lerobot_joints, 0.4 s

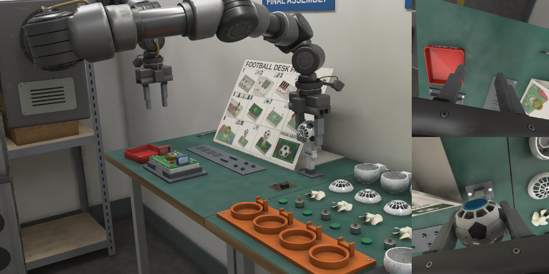R joints 97 5 -129 44 -66 32 -54, 684 -204 101, 0 0 -100, 15 -99 0, 60. L joints 112 43 -116 131 -71 5 94, 411 280 152, 0 0 -100, 99 14 0, 46. Torso joints 725. Base. Camera -32 -1339 469, 34 91 -25, 93 -37 -6
{"right_j1.pos": 97.2, "right_j2.pos": 4.6, "right_j3.pos": -129.5, "right_j4.pos": 44.1, "right_j5.pos": -65.9, "right_j6.pos": 32.4, "right_j7.pos": -54.3, "right_grip.pos": 54, "left_j1.pos": 112.1, "left_j2.pos": 42.8, "left_j3.pos": -116.5, "left_j4.pos": 131.3, "left_j5.pos": -71.0, "left_j6.pos": 4.9, "left_j7.pos": 93.9, "left_grip.pos": 42, "t1.pos": 724.9, "forward.pos": 0.0, "left.pos": 0.0, "turn_left.pos": 0.0}

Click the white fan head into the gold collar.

{"right_j1.pos": 103.8, "right_j2.pos": 9.5, "right_j3.pos": -120.9, "right_j4.pos": 60.9, "right_j5.pos": -70.9, "right_j6.pos": 25.6, "right_j7.pos": -46.2, "right_grip.pos": 49, "left_j1.pos": 112.2, "left_j2.pos": 42.8, "left_j3.pos": -116.5, "left_j4.pos": 131.4, "left_j5.pos": -71.0, "left_j6.pos": 4.9, "left_j7.pos": 94.0, "left_grip.pos": 42, "t1.pos": 724.9, "forward.pos": 0.0, "left.pos": 0.0, "turn_left.pos": 0.0}
